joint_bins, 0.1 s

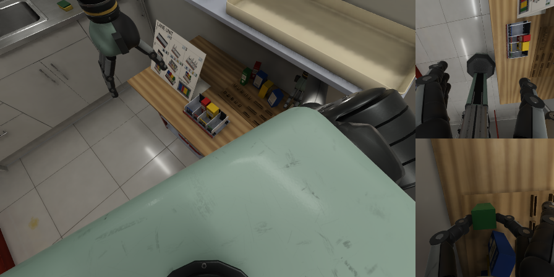R joints 15 36 49 52 -21 -99 -138, 308 -749 116, -27 0 -96, -18 98 5, 36, tips 0 -29 145, 23 99 132, 0 25 146, -23 98 133. L joints 130 3 -110 92 -71 40 -91, 484 -40 503, 0 0 -100, 0 -100 0, 126, tips 0 76 145, 23 -74 147, 0 -74 147, -23 -74 147. Torso joints 916. Base. Head -31 66. Camera 106 -35 819, 35 -21 -91, -52 -86 0

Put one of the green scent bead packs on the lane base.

125 125 128 137 129 124 132 42 128 129 127 128 127 129 128 128 128 128 126 130 128 128 128 128 128 128 128 255 128 128 128 128 128 128 128 128 128 128 128 128 128 128 128 128 128 128
